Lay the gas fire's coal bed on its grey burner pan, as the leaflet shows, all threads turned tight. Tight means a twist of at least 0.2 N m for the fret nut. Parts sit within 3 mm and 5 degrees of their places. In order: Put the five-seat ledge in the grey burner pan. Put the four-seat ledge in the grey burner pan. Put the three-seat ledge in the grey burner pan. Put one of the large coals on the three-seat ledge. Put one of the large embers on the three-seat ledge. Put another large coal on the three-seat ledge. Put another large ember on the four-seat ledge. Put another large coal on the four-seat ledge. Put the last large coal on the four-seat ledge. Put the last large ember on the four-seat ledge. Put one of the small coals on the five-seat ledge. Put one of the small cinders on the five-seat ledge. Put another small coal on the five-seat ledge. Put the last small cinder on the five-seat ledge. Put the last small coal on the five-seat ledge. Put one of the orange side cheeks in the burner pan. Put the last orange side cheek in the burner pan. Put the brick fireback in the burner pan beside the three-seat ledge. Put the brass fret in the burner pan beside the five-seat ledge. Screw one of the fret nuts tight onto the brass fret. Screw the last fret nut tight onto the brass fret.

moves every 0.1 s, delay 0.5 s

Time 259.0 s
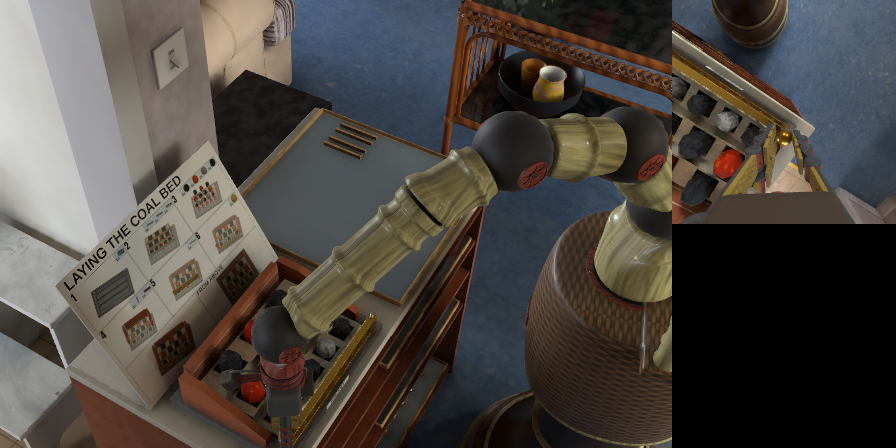C547 R482822426499600500512500401024e564697465

R501498501499558500500
R501498501499558500500
R501498501499557500500
R502498501499557500500
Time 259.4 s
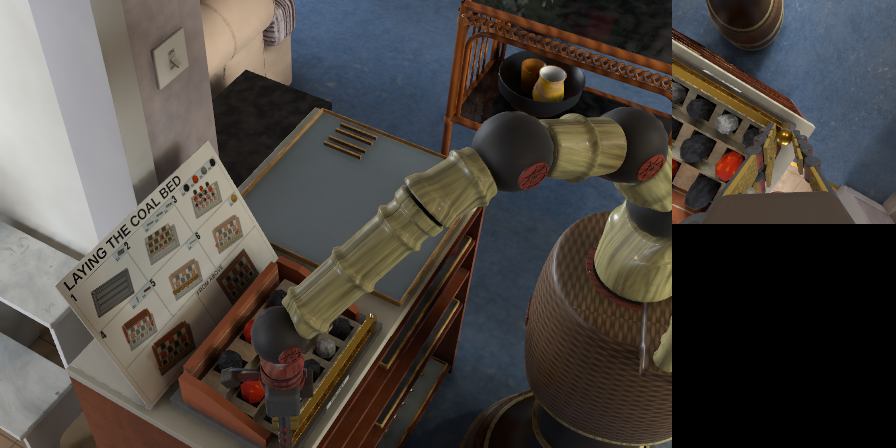C547 R482822426499600500499500400024e564697465

R502498501500558501500
R502498501500558501500
R502498501499558500500
R502497501499558500500
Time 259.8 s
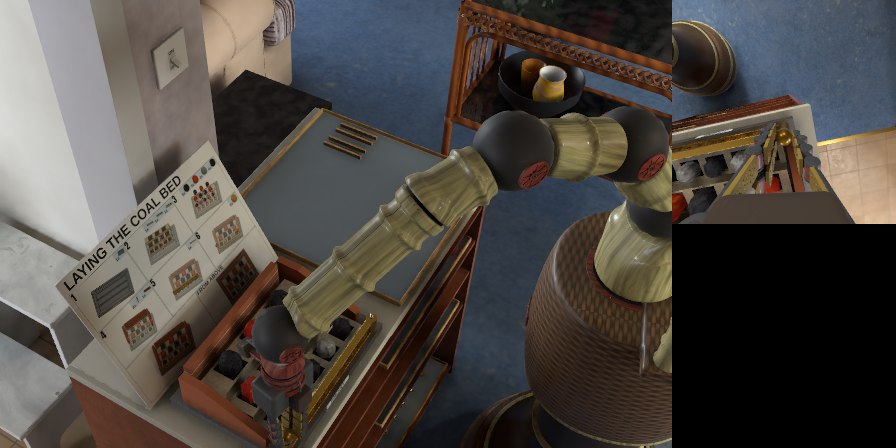C547 R482823426499600500428499430024e564697465

R502497501499558500500
R502497501500557500500
R502497501500557500500
R502497501500558500500
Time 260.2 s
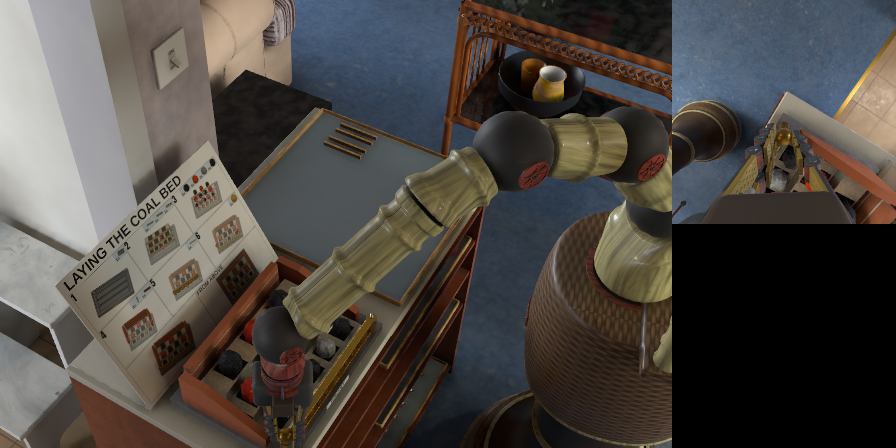C547 R482823426499600500400499505024e564697465

R502497501500558501500
R502497501499558501500
R502497500499557500500
R502497500499557500500
